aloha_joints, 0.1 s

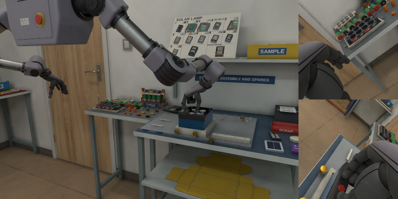R joints 9 42 84 79 -96 -91, 402 -440 133, 0 1 -100, -1 100 1, 25, tips 15 28 123, 22 68 125, 5 68 125, -11 40 66, -27 37 59. L joints -53 51 136 0 -46 51, 275 360 178, 0 0 -100, -100 0 0, 96, tips 15 12 123, 26 -105 124, 5 -106 125, -16 -106 122, -40 -102 103. Torso joints 569. Base. Camera -630 -778 451, 85 47 -23, 48 -88 -3
[-0.918, 0.898, 2.369, 0.008, -0.802, 0.892, 1.00, 0.015, 0.012, 0.123, 0.026, -0.105, 0.124, 0.005, -0.106, 0.125, -0.016, -0.106, 0.122, -0.040, -0.102, 0.103, 0.160, 0.733, 1.463, 1.378, -1.682, -1.588, 0.26, 0.015, 0.028, 0.123, 0.022, 0.068, 0.125, 0.005, 0.068, 0.125, -0.011, 0.040, 0.066, -0.027, 0.037, 0.059, 0.569, 0.000, 0.000, 0.000]

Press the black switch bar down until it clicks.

[-0.918, 0.898, 2.369, 0.008, -0.802, 0.893, 1.00, 0.015, 0.012, 0.123, 0.026, -0.105, 0.124, 0.005, -0.106, 0.125, -0.016, -0.106, 0.122, -0.040, -0.102, 0.103, 0.159, 0.733, 1.463, 1.378, -1.682, -1.588, 0.31, 0.015, 0.024, 0.124, 0.022, 0.069, 0.125, 0.005, 0.069, 0.125, -0.011, 0.040, 0.066, -0.027, 0.038, 0.060, 0.569, 0.000, 0.000, 0.000]
